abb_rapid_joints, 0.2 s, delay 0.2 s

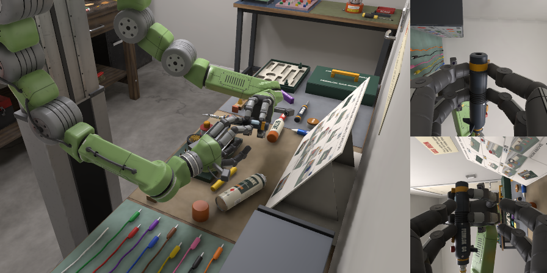R joints -2 -23 44 63 121 -78 106, 502 43 1041, 39 92 9, -4 11 -99, 52, tips 19 -34 147, 18 34 147, -18 33 147, -18 -38 147. L joints 17 -9 51 37 138 -120 120, 520 73 1069, 19 -97 14, -3 14 99, 15, tips 18 15 145, 18 -16 145, -18 -16 145, -18 15 145. Torso joints 809. Base. Camera 791 -670 1551, -41 72 -56, 87 49 1
T_ROB_R: MoveAbsJ [-1.8,-23.4,43.5,62.5,121.1,-78.3,106.2], vmax, fine, tool0;
T_ROB_R: g_MoveTo 51.9;
T_ROB_R: Set_thumb [18.8,-34.1,146.9];
T_ROB_R: Set_index [18.4,33.8,146.8];
T_ROB_R: Set_middle [-18.4,33.3,146.8];
T_ROB_R: Set_ring [-18.4,-37.5,146.9];
T_ROB_L: MoveAbsJ [17.0,-8.6,51.0,36.5,137.9,-119.9,120.3], vmax, fine, tool0;
T_ROB_L: g_MoveTo 15.1;
T_ROB_L: Set_thumb [18.4,14.9,145.3];
T_ROB_L: Set_index [18.4,-16.3,145.0];
T_ROB_L: Set_middle [-18.4,-15.9,144.7];
T_ROB_L: Set_ring [-18.4,15.2,145.1];
Set_torso [808.9];
Set_base [0.0,0.0,0.0];

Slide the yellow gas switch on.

T_ROB_R: MoveAbsJ [-0.3,-26.6,45.3,65.6,122.3,-80.6,109.3], vmax, fine, tool0;
T_ROB_R: g_MoveTo 52.4;
T_ROB_R: Set_thumb [18.8,-34.4,147.0];
T_ROB_R: Set_index [18.4,34.2,146.9];
T_ROB_R: Set_middle [-18.4,33.7,146.8];
T_ROB_R: Set_ring [-18.4,-33.2,147.0];
T_ROB_L: MoveAbsJ [16.6,-9.1,51.3,37.0,137.2,-118.5,119.8], vmax, fine, tool0;
T_ROB_L: g_MoveTo 0.5;
T_ROB_L: Set_thumb [18.5,-19.4,124.2];
T_ROB_L: Set_index [19.4,32.7,105.0];
T_ROB_L: Set_middle [-17.4,33.1,105.7];
T_ROB_L: Set_ring [-17.4,-31.8,112.1];
Set_base [0.0,0.1,0.0];
